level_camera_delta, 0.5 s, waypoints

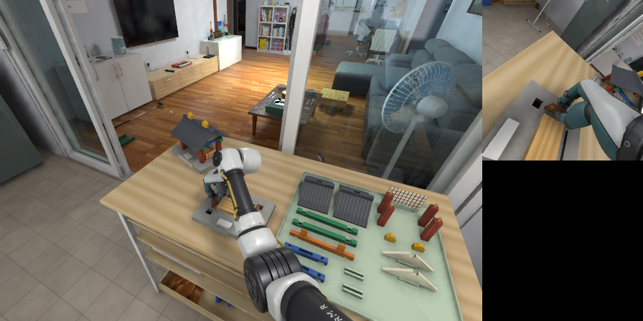R -85 578 555, -2 100 4, -89 -3 46, 3, tips 15 36 124, 24 54 126, 7 54 125, -10 43 56, -22 42 51. Base. Camera 630, 0 60 80, 100 -1 0

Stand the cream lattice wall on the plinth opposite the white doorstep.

R511465500500503500513t500495500i500509500m500508499r500498506l500498505 B500500500
